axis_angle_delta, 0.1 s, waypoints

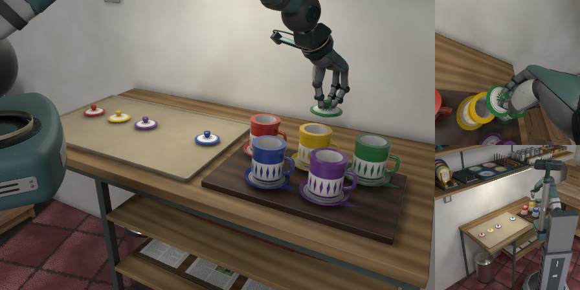R 735 53 194, 0 0 -100, 100 5 0, 12, tips 15 33 124, 21 60 125, 4 60 125. Base. Camera 162 -597 484, 37 82 -44, 91 -41 0

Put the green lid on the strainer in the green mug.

position: 5.4 -8.0 -1.8; rotation: -0.01 -0.03 -1.00 6.1; gripper: 0.0; thumb: 0.0 1.2 -0.3; index: 0.0 -0.7 -0.2; middle: 0.0 -0.4 -0.2
base: 0.1 0.0 0.0
